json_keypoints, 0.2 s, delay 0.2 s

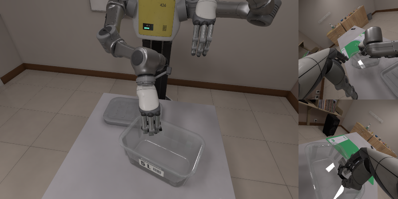R 840 83 189, 4 4 -100, 97 25 5, 40, tips 14 20 134, 25 75 135, 7 77 135, -11 73 131. L 628 203 413, 0 0 -100, -100 0 0, 104, tips 9 10 133, 25 -112 135, 6 -113 135, -11 -113 131. Camera 1261 119 652, -77 -9 -63, -15 99 3
{"right": {"points": [835.1, 78.7, 309.0, 810.9, 75.9, 187.7, 869.1, 90.7, 190.6], "thumb": [13.5, 19.7, 133.8], "index": [24.9, 75.0, 135.2], "middle": [6.7, 77.0, 135.3], "ring": [-11.1, 73.1, 131.4]}, "left": {"points": [628.0, 202.9, 532.5, 565.8, 202.8, 412.7, 689.5, 202.8, 412.4], "thumb": [8.8, 9.9, 133.1], "index": [24.9, -112.5, 134.8], "middle": [6.5, -112.6, 135.3], "ring": [-11.4, -113.2, 131.3]}}

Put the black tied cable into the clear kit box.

{"right": {"points": [835.2, 78.2, 258.9, 818.2, 77.2, 138.0, 862.0, 88.3, 140.2], "thumb": [13.5, 40.7, 129.9], "index": [23.8, 63.8, 132.4], "middle": [5.7, 71.0, 133.3], "ring": [-11.0, 70.7, 130.5]}, "left": {"points": [627.9, 202.8, 532.5, 565.9, 202.8, 412.6, 689.6, 202.8, 412.4]}}
